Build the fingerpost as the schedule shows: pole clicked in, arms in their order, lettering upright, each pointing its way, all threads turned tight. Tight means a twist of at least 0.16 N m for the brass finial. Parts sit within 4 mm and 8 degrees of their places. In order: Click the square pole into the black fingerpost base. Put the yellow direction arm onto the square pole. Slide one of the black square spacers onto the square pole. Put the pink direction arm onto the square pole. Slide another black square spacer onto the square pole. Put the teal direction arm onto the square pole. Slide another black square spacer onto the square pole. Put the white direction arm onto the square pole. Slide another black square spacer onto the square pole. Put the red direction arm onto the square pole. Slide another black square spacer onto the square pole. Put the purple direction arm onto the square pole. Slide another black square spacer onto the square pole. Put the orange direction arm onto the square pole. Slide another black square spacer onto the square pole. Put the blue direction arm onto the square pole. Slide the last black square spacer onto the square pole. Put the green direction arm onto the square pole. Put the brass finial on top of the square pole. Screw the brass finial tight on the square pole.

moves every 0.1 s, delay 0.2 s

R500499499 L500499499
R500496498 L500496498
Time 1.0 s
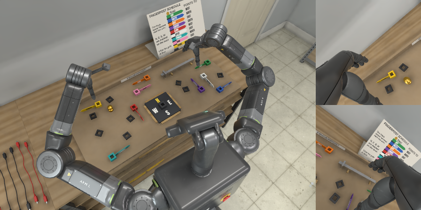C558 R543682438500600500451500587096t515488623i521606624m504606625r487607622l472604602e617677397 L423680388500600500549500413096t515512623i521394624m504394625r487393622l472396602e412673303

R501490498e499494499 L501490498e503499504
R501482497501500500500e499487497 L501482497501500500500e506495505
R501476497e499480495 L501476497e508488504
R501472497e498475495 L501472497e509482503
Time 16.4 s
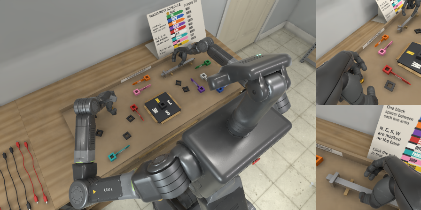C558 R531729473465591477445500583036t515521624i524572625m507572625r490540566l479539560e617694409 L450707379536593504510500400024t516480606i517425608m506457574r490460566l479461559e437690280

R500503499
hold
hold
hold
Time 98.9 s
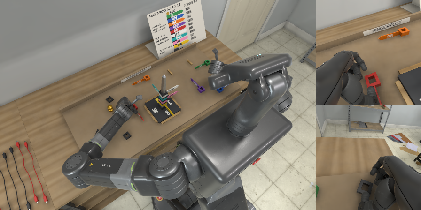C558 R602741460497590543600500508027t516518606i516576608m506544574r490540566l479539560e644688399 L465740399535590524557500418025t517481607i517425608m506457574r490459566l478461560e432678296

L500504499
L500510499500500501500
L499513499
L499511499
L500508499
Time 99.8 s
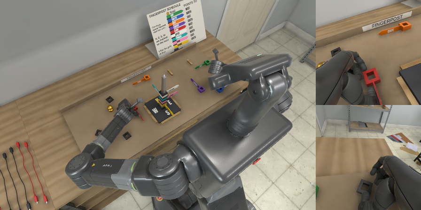C558 R602741460497590543600500508027t516518606i516576608m506544574r490540566l479539560e644688399 L465746399534591524557500418025t517481607i517425608m506457574r490460566l478461560e433681296

L500501499t500495500i500505500
Li500505500
Li500505500
Li500505500
Lt501498500i500501500
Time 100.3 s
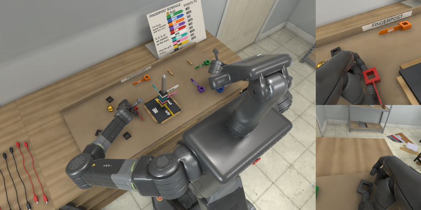C558 R602741460497590543600500508027t516518606i516576608m506544574r490540566l479539560e644688399 L465746399534591524557500418018t517477607i517430608m506457574r490460566l478461560e434682296

Lt500500499i500502499
Lt500495498i501506497m500500497r500500498l501499498
Lt500491496i502511495r500500497
L500497500t501489496m500500497l501499497
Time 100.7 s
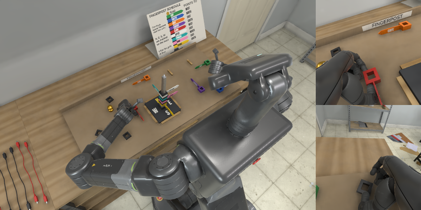C558 R602741460497590543600500508027t516518606i516576608m506544574r490540566l479539560e644688399 L465746399534591524557500418017t517477607i517432608m506457574r490460566l478461560e434682296

L500487500500501500500t501488496i502512495m500500497r500500497
L501473500500503500500m500500497r500500497l501500498
L506458502500512500500m500500497l500500498
L513448505500522500500m500500497r500500497l500500498e485457509
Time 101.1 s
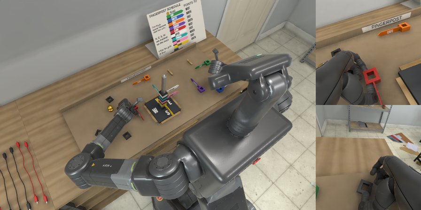C558 R602741460497590543600500508027t516518606i516576608m506544574r490540566l479539560e644688399 L465743399535591523556500417016t517475606i517433608m506456570r490460562l479460556e433681296

L517442507500530500500
L518442507500533499500m500500497r500499497l500499498
L519441508500534499500
L520440509500534500500m500500497r500499498l500499498
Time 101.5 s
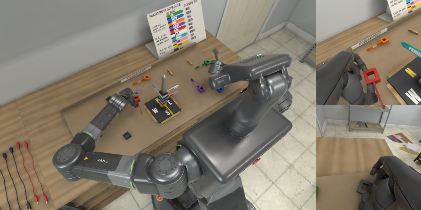C558 R602741460497590544600500508027t516518606i516576608m506544574r490540566l479539560e644688399 L471723401540591511527500404016t517475607i517433608m506456567r490460560l479460554e428666300

L522437509500536500500
L524436508500537499500
L525436508500537499500m500499499r500499499l500499499
L526437508500537499500
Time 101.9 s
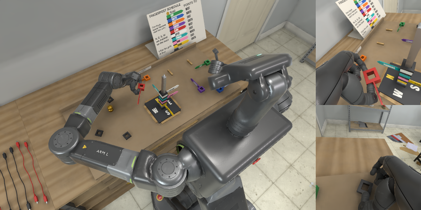C558 R602741460497590543600500508027t516518606i516576608m506544574r490540566l479539560e644688399 L479699404540591491479500402016t517475607i517433608m506456563r490459557l478459552e428653309

L530445509500536499500
L535457511500534500500m500499500r500499499
L536475510500528500500e535484547
L533492508500520500500
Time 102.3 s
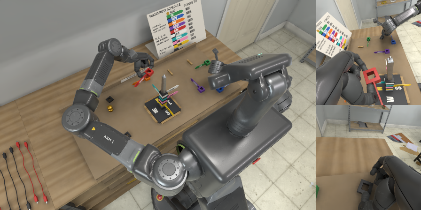C558 R601741461497590543600500508027t516518606i516576608m506544574r490540566l479539560e644688399 L490676407532591472434500425016t517475607i517433608m506455563r490458557l478458551e436647327

L521501504500511500500
L509501501
hold
hold
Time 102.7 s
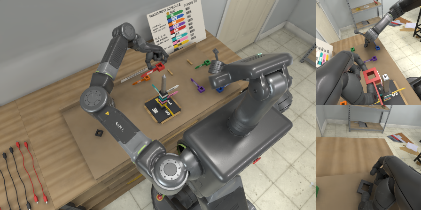C558 R602741461497590543600500508027t516518606i516576608m506544574r490540566l479539560e644688399 L502672410524591465417500444016t517475607i517433608m506455563r490457556l478458551e448643342

L499499499500500500500
L500499499
hold
hold
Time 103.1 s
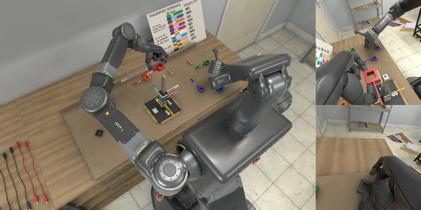C558 R601741460497590543600500508027t516518606i516576608m506544574r490540566l479539560e644688399 L501672410524591465417500444016t517475607i517433608m506455563r490457556l478458551e449643342

hold
L499499498
hold
L499499498
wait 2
R499504499 L505499491499501500500
R499510499500501500500 L511500483498501499500
